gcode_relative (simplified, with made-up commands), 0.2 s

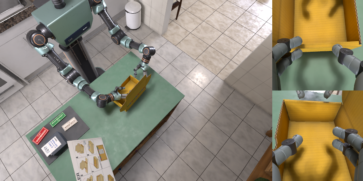R 598 -34 92, 14 85 -50, 98 -5 18, 49, tips 0 -34 146, 12 32 146, -12 33 147. L 600 107 97, 8 -60 -80, -99 4 -13, 50, tips 0 33 146, 12 -33 146, -12 -34 147. Base. Camera 1003 -370 1251, -27 30 -91, 76 65 -1

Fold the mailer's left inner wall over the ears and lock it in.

T1 G91 G1 X-3.1 Y-29.7 Z22.4 A0.0 B0.0 C0.0 S50.2
T2 G91 G1 X1.1 Y10.9 Z-10.4 A-5.5 B-0.8 C3.3 S50.2
